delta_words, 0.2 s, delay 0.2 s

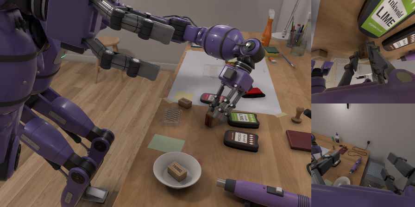R 14 117 385, 95 32 -3, -3 1 -100, 128. L 212 486 739, -50 77 -40, 63 0 -78, 29. Camera 533, 0 52 85, 100 0 0

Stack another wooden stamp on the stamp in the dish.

R right 0 L left 5 up 45 near 7 tipaway 5 cw 8 tipright 7 close 28
